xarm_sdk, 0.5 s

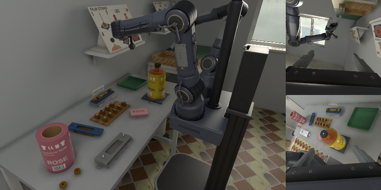R 353 -262 360, 30 61 -73, 52 -75 -41, 110. L 384 64 521, -8 -99 -7, 99 -7 -9, 110. Base. Camera -169 988 689, 46 -75 -48, -85 -53 2
right.set_servo_cartesian([353.5, -262.1, 360.2, -150.4, -33.1, 17.5])
right.set_gripper_position(850)
left.set_servo_cartesian([383.8, 64.1, 521.3, -128.0, 83.5, 137.7])
left.set_gripper_position(850)
base.move(0.0, 0.0, 0.0)

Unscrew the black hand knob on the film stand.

right.set_servo_cartesian([376.6, -180.2, 320.5, -165.0, -12.0, 47.4])
left.set_servo_cartesian([384.2, 64.5, 521.1, -128.1, 83.5, 137.6])
base.move(0.1, -0.2, 0.0)
